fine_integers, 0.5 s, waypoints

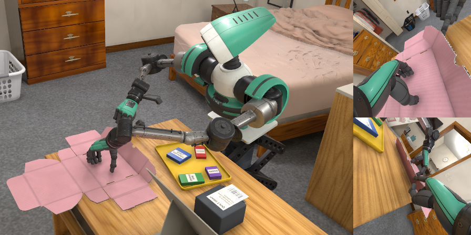R 534 -144 835, 45 5 -89, 62 70 35, 0, tips 33 78 95, 33 123 115, 5 40 64, -10 37 58, -22 37 54. L 694 26 836, 1 -1 -100, -30 95 -2, 62, tips 6 -5 123, 20 -81 125, 4 -83 125, -12 -85 122, -28 -87 109. Base. Camera 1217 1118 1717, -53 -69 -49, -82 57 7
53416,-14395,83489,10259,25126,3101,0,3314,7755,9475,3293,12304,11505,546,3968,6382,-971,3737,5839,-2173,3744,5416,69406,2611,83641,-4750,30931,-258,6171,610,-509,12296,1952,-8060,12495,388,-8299,12485,-1214,-8503,12175,-2766,-8689,10905,0,0,0

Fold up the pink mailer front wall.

58843,-10016,85782,10985,26417,2481,0,3332,7795,9531,3077,12718,11160,543,3969,6374,-982,3742,5833,-2153,3738,5412,69264,2607,81116,-4775,31146,-166,5946,1504,-1076,12454,2113,-8459,12564,378,-8339,12487,-1209,-8498,12178,-2765,-8694,10903,-17,-25,-10
